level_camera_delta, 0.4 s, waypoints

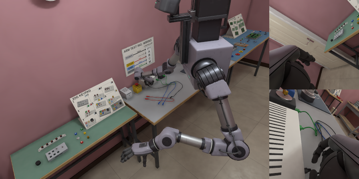R 32 1015 1489, -3 100 5, 100 2 9, 5, tips 15 32 109, 22 61 110, 5 44 74, -11 40 66, -27 38 60. L -103 803 501, -42 86 -28, 90 37 -24, 96, tips 15 12 123, 26 -105 124, 5 -106 125, -16 -106 122, -40 -102 103. Base. Camera 1067, -7 58 81, 99 12 0

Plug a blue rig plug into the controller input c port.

R523478479497468498502t500498500i500502500m500500500r500500499l500500500 L500500500 B500500500
